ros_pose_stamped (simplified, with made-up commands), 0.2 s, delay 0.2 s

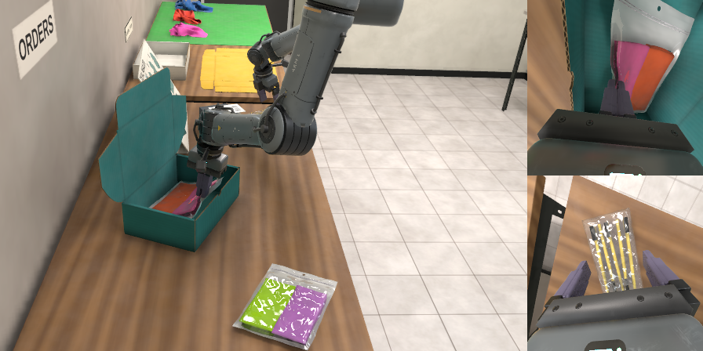R 216 -695 65, -23 -20 -95, -66 75 0, 94. L 340 -3 69, 15 -3 -99, 96 -24 15, 4. Base. Camera 79 1286 863, 7 -87 -49, -99 -10 5
right_pose: {position: {x: 0.2163, y: -0.6954, z: 0.0653}, orientation: {x: 0.347, y: -0.925, z: 0.053, w: 0.146}}
right_gripper: {position: 0.0938}
left_pose: {position: {x: 0.3396, y: -0.0029, z: 0.0694}, orientation: {x: 0.785, y: 0.615, z: 0.047, w: 0.059}}
left_gripper: {position: 0.0040}
base: {forward: 0.0000, left: 0.0000, turn_left: 0.000}

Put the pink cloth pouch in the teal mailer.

right_pose: {position: {x: 0.2165, y: -0.6955, z: 0.0653}, orientation: {x: 0.347, y: -0.925, z: 0.053, w: 0.146}}
left_pose: {position: {x: 0.3253, y: 0.0007, z: 0.0322}, orientation: {x: 0.786, y: 0.617, z: 0.016, w: 0.023}}
left_gripper: {position: 0.0329}
